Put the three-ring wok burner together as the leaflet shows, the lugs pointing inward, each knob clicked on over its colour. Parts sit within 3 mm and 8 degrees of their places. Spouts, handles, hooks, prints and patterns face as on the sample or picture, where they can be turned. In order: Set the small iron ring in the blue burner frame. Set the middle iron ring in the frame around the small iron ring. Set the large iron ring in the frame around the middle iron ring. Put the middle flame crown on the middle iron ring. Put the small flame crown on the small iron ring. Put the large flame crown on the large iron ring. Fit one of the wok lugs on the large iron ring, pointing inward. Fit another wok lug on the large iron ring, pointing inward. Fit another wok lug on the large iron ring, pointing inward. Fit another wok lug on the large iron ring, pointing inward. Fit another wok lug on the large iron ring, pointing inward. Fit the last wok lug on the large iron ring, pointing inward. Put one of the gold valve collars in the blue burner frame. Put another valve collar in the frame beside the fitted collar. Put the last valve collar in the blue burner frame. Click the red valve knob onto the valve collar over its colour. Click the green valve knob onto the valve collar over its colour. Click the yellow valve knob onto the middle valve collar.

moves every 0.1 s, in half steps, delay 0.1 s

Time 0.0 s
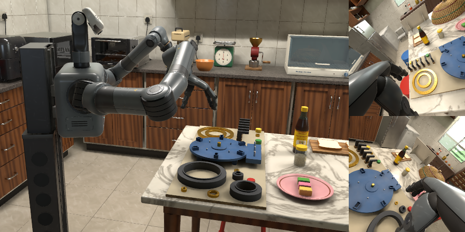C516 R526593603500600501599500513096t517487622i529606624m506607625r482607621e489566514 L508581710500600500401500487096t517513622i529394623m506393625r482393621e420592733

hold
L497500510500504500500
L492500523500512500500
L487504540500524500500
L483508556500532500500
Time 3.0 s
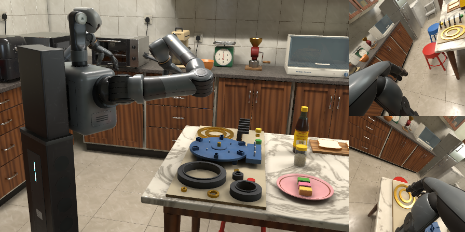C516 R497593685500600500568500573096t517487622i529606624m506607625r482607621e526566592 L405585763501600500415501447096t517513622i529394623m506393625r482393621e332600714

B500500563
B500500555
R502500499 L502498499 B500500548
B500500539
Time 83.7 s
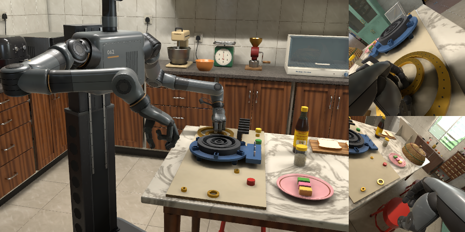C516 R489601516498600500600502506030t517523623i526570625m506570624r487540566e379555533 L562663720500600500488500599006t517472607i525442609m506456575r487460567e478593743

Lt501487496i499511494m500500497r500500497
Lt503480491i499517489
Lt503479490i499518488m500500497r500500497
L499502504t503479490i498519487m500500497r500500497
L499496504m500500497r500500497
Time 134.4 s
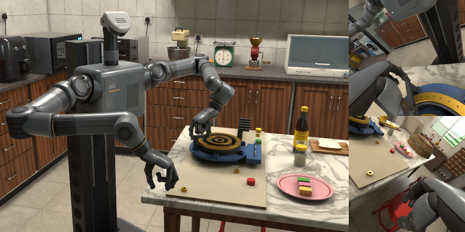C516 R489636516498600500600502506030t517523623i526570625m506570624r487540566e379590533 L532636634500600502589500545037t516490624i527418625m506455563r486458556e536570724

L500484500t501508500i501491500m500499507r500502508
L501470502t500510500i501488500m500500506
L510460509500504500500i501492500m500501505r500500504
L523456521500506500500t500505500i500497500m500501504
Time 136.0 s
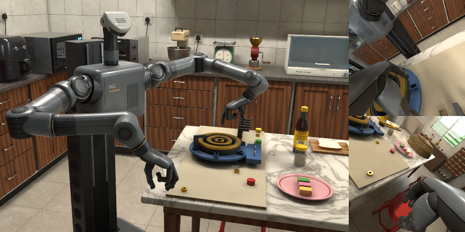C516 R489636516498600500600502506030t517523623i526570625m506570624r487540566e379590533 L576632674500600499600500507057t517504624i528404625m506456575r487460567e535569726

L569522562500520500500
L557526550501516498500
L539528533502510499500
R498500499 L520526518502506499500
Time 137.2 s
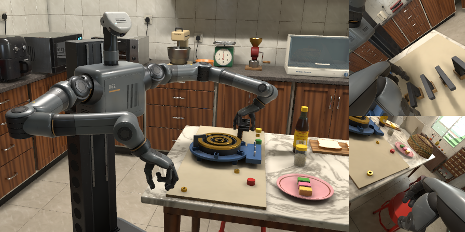C516 R489636516498600500600502506030t517523623i526570625m506570624r487540566e379590533 L592645688500600499600500492044t517495624i527412626m506456575r487460567e540580720

L500506500t500490500i499509500
Lt500490500i499509500
Lt500503500i500503500
Lt501490499i499512498m500500499r500500499
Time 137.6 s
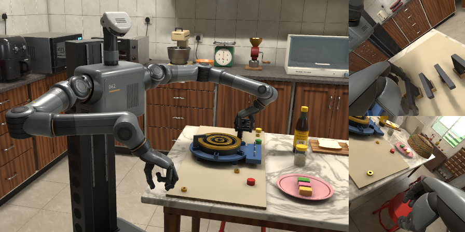C516 R489636516498600500600502506030t517523623i526570625m506570624r487540566e379590533 L592646688500600499600500492033t516487624i527419626m506456575r487460567e540580719

Lt502475495i498526494m500500497r500500497
Lt503462490i497534489
Lm500500497r500500497
Lt507461489i497538487m500500497r500500497
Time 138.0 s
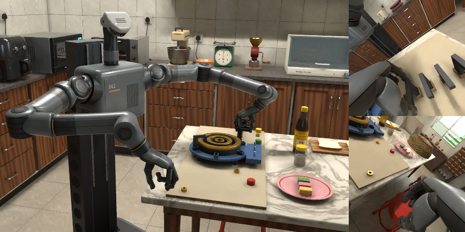C516 R489636516498600500600502506030t517523623i526570625m506570624r487540566e379590533 L592646688500600499600500492031t513486623i526421625m506456572r487460564e540580720

Lm500500497r500500497
Lm500500497r500500497
hold
Lt509463490i497536488m500500497r500499497
hold
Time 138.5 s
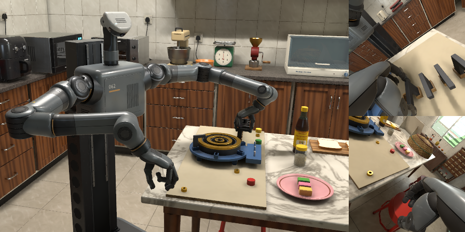C516 R489636516498600500600502506030t517523623i526570625m506570624r487540566e379590533 L592646688500600499600500493030t513486623i526421625m506456568r487460560e540580720

L500496500t509466491i497534489m500500497r500499498
L500484500i497533490m500500497r500499498
L498466499m500499498
L497446495502494499500r500499499
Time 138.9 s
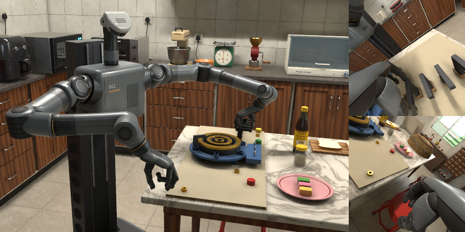C516 R489636516498600500600502506030t517523623i526570625m506570624r487540566e379590533 L592645688500600499600500492031t515486624i526421625m506456565r487458557e540580720

L496434491502486501500
L494440478500474500500
L490454468500462500500t506465491i497534490
L487470462500452500500
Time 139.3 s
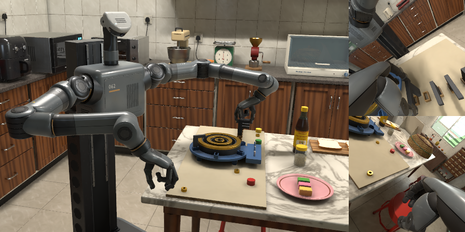C516 R489636516498600500600502506030t517523623i526570625m506570624r487540566e379590533 L591633685501600500600499503032t516486624i526421625m506455564r486458556e539575721

R502500501 L487478457498446499500e488476515
L485484457498444499500e485472519
L485486455498444499500
L487490455498444499500
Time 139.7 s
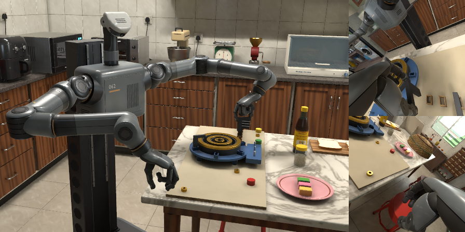C516 R489636516498600500600502506030t517523623i526570625m506570624r487540566e379590533 L588627676501600500591499541031t516486624i526421625m506455564r486458556e536571724

R498500499 L488490453498444499500
L485488455498444499500
L485488455498444499500
L485488455500444500500
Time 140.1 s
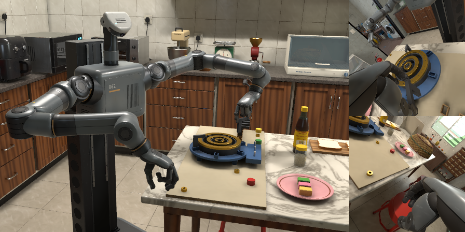C516 R489636516498600500600502506030t517523623i526570625m506570624r487540566e379590533 L585625666500600500567500574031t516486624i526421625m506455564r486458556e532565729

L487488455500444500500
L487488455498444499500
L487490455498444499500
L485490455499444498500
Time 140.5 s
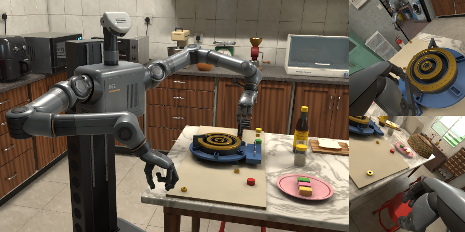C516 R489636516498600500600502506030t517523623i526570625m506570624r487540566e379590533 L582623656500600501530500595031t516486624i526421625m506455564r486458556e526558732

L485488455499444498500
L487488455500444500500
L487488455500444500500
L487490455499444498500
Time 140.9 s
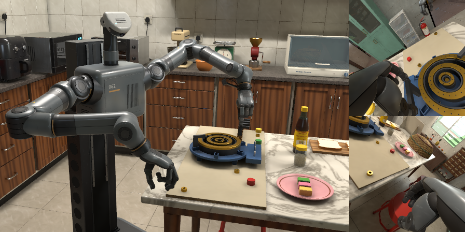C516 R489636516498600500600502506030t517523623i526570625m506570624r487540566e379590533 L579621647499600501489499599031t516486624i526421625m506455564r486458556e522552734

L485490455499444498500
L484494452498444499500t508465491
L486500453498444499500
L487510455500446500500
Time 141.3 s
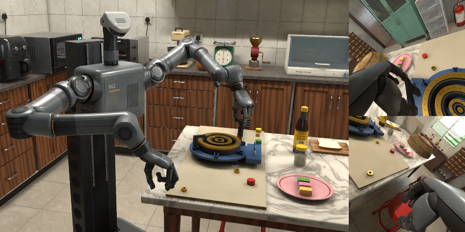C516 R489636516498600500600502506030t517523623i526570625m506570624r487540566e379590533 L576619637499600501450499586031t516486624i526421625m506455564r486458556e521552734

L488518458498448499500
L492532467499458498500
L494544476499470498500t505464490i497535489
L495544486500484500500e521542485
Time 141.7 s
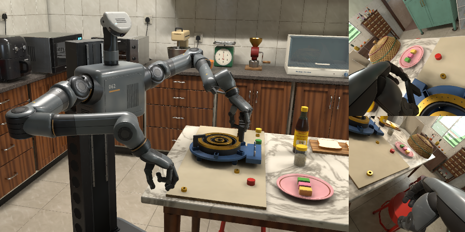C516 R489636516498600500600502506030t517523623i526570625m506570624r487540566e379590533 L574623628499600501422499562032t518486624i526421625m506455564r486458556e530565731

L499534498500494500500
R499498502 L500518500
L499506502
hold
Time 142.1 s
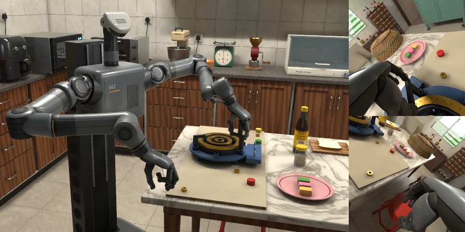C516 R489636516498600500600502506030t517523623i526570625m506570624r487540566e379590533 L573631626499600501417499556032t517486624i526421625m506455564r486458556e533572729

hold
L500504500498498499500
R498500499 L500508500
L500512500
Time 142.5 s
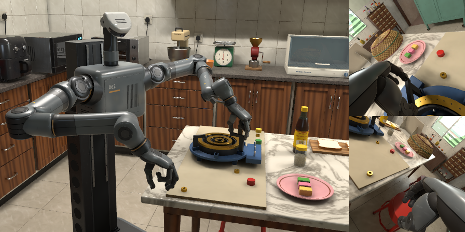C516 R489636516498600500600502506030t517523623i526570625m506570624r487540566e379590533 L573632627499600500417499556032t517486624i526421625m506455564r486458556e533572729

L500510500
hold
hold
L498500499
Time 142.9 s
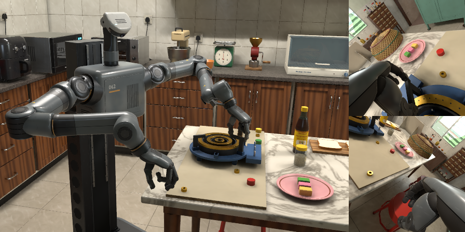C516 R489636516498600500600502506030t517523623i526570625m506570624r487540566e379590533 L573634626499600500417500556032t517486624i526421625m506455564r486458556e533573729

R500500500
L500500500
L500504500
L500510500
L500512500
L500510500
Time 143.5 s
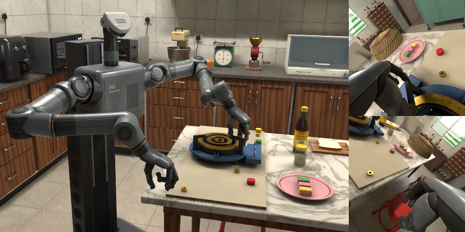C516 R489636516498600500600502506030t517523623i526570625m506570624r487540566e379590533 L573635626499600500417500556032t517486624i526421625m506455564r486458556e533574729

L500506500
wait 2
L500500500t503482498i498518497
Lt500501500i500501500
Li500499500
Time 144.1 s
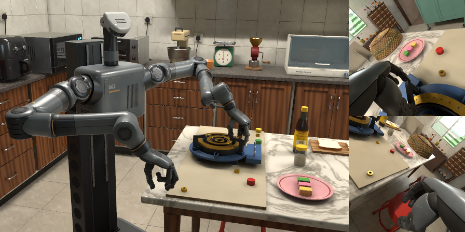C516 R489636516498600500600502506030t517523623i526570625m506570624r487540566e379590533 L573636626499600500417500556032t517486624i526421625m506455564r486458556e533575729

Lt500501500i500498500
Lt500501500i500498500
Lt500502500i500498500
L500496500t501506500i501494500m500501504r500501503
L500484500t501509500i501490500m500501507r500501505
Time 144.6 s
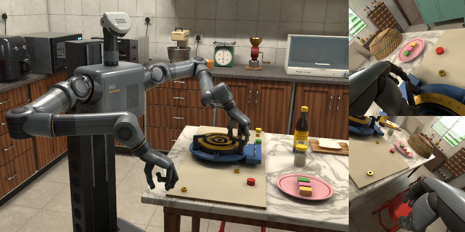C516 R489636516498600500600502506030t517523623i526570625m506570624r487540566e379590533 L573636626499600500417500556037t516490624i527418625m506455564r486458556e533575729

L499470502t500513500i501486500m500502507r500501505
L503460513500496500500t500509500i501491500m500500506r500501506
L507456527500494500500i500496500m500500505r500501505
L515466554500490500500r500501504
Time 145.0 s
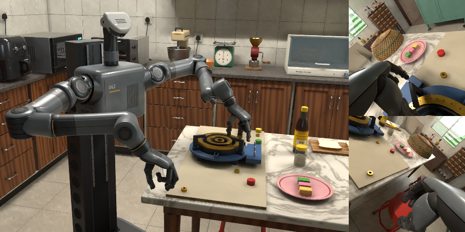C516 R489636516498600500600502506030t517523623i526570625m506570624r487540566e379590533 L574631627499600500416500555055t517502624i528404625m506457571r487459562e532571730

L521480578500484500500
L525496593500482500500r500500501
L526506598499482502500
L528514596499480502500
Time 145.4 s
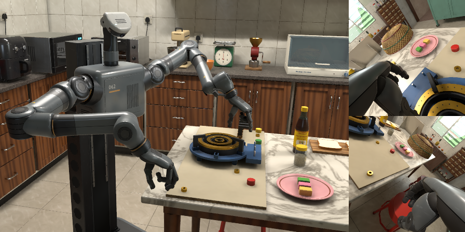C516 R489636516498600500600502506030t517523623i526570625m506570624r487540566e379590533 L578626643500600499411500546056t517503624i528404625m506457575r487460566e521552734

L530516597500480500500
L530518597500480500500
L528518598500480500500
L526518598500480500500
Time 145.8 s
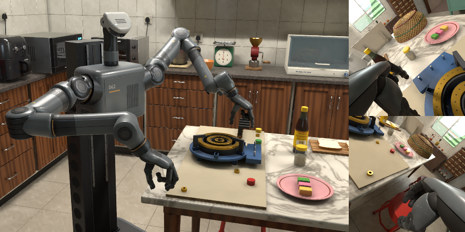C516 R489636516498600500600502506030t517523623i526570625m506570624r487540566e379590533 L584629664499600499405500532056t517503624i528404625m506457575r487460566e510538734

L528516598502480501500
L528518596502480501500
L526520596500482500500
L523522585500484500500
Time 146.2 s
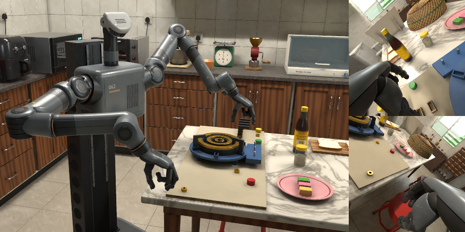C516 R489636516498600500600502506030t517523623i526570625m506570624r487540566e379590533 L590633685499600499402499517056t517503624i528404625m506457575r487460566e505535733

L519522569500486500500
L513524545500490500500
L506522522
L502514507
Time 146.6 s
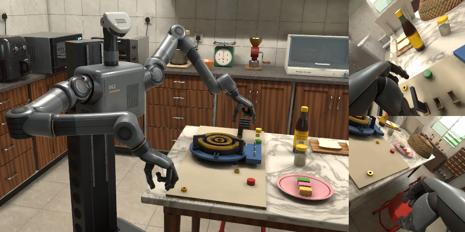C516 R489636517498600500600502506030t517523623i526570625m506570624r487540566e379590533 L594638700499600498400499507056t517503624i528404625m506457575r487460566e505536735

hold
hold
hold
hold
L501514498502498499500t500498500i500501500
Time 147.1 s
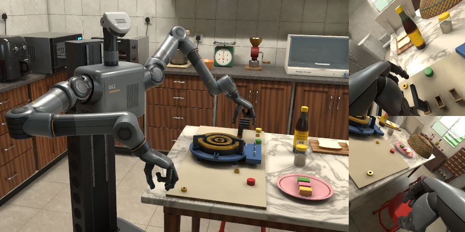C516 R489636516498600500600502506030t517523623i526570625m506570624r487540566e379590533 L595640701499600498400500507056t517503624i528404625m506457575r487460566e506538735

L501526498t500492500i499507500
L502530501t500489500i499510500
L502524501t500489500i499510500
L500514500t500490500i499509500
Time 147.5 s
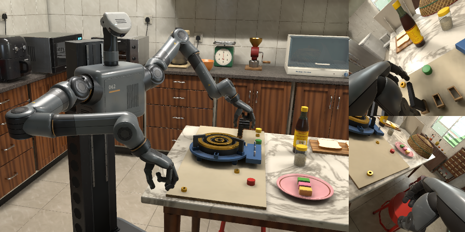C516 R489636516498600500600502506030t517523623i526570625m506570624r487540566e379590533 L595645701500600499400500506044t517495624i527412625m506457575r487460566e508541737

Lt500490500i499510500
Lt500491500i499510500
Lt500503500i500500499
Lt501489499i499512498m500500499r500500499
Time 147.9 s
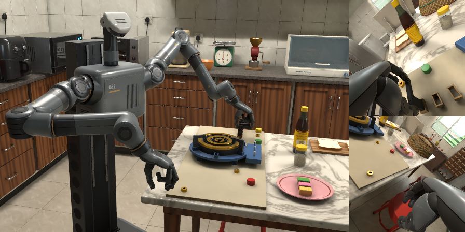C516 R489636516498600500600502506030t517523623i526570625m506570624r487540566e379590533 L595646701500600499400500506033t516488624i527420626m506457575r487460566e509542737

Lt503473495i498526494m500500497r500500497
Lt503462491i497535490
Lt504464491m500500497r500500497
Lt506461489i497538488m500500497r500500497
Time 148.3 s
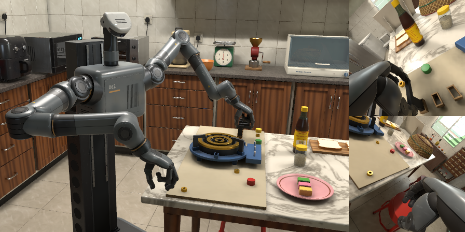C516 R489636516498600500600502506030t517523623i526570625m506570624r487540566e379590533 L595646701500600499400500506031t514486624i526421625m506456572r487460564e509542737

Lm500500497
Li497538487m500500497r500500497
hold
Lt508462489m500500497r500499497
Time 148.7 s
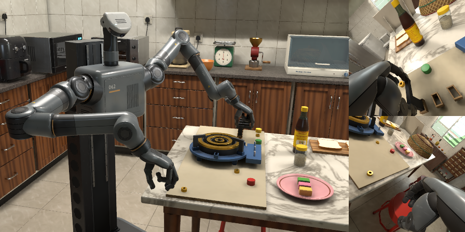C516 R489636516498600500600502506030t517523623i526570625m506570624r487540566e379590533 L595646701500600499400500506030t514485624i526421625m506456568r487460560e509542737

hold
L499496502t508464490i497536488m500500497r500499498
L500484500
L499470498500502500500t507465491i497535489m500499498r500499499
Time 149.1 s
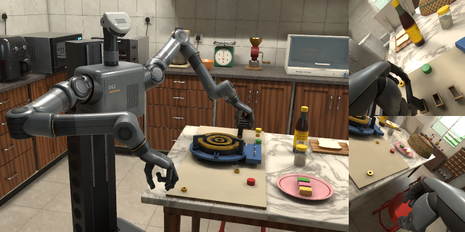C516 R489636516498600500600502506030t517523623i526570625m506570624r487540566e379590533 L595646701500600499400500506030t515486624i526421625m506456565r487459558e508542737

L497460495500506500500
L496456491500512500500
L494466482500524500500
L493476473500536500500
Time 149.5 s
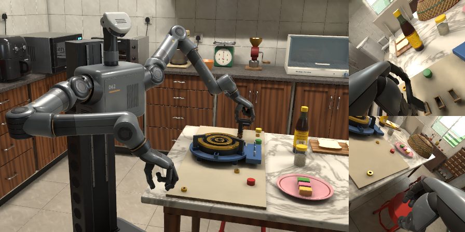C516 R489636516498600500600502506030t517523623i526570625m506570624r487540566e379590533 L594637699500600499401500513031t515486624i526421625m506455564r487458557e505537735

L492486469500546500500
L490490466500552500500
L489492464500554500500
L487492462500554500500t508465491r500499499
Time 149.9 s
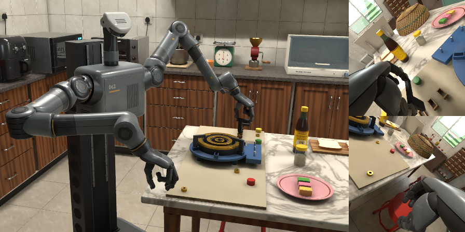C516 R489636517498600500600502506030t517523623i526570625m506570624r487540566e379590533 L592634692500600500412501547031t515486624i526421625m506455564r487458557e506531728

L488492460500554500500e523490469
L487492462499554502500e521504489
L487494463499554502500e520516503
L488494466499554502500t506464490i497536489e520524511
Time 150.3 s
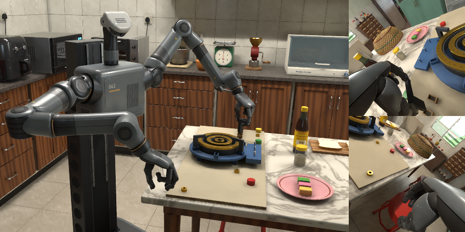C516 R489636516498600500600502506030t517523623i526570625m506570624r487540566e379590533 L590633684500600500438500578031t517486624i526421625m506455564r486457556e511528721

L488492466499552502500e521526514
L489492464500552500500e523524508
R500500500 L489492462498554499500e527524501
L489492462498554501500
